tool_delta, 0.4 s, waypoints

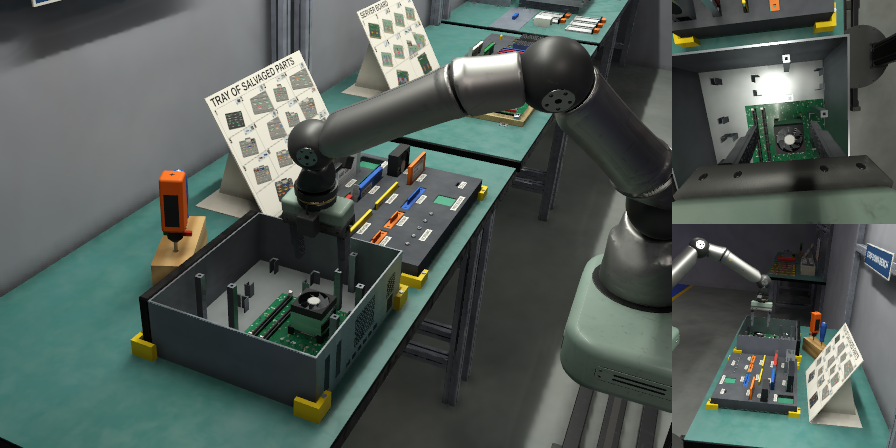R -3 665 1082, 8 98 16, 90 0 -44, 73. Base. Camera 800, 2 49 87, 100 -3 0

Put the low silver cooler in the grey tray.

R456506523500500500500 B500500500
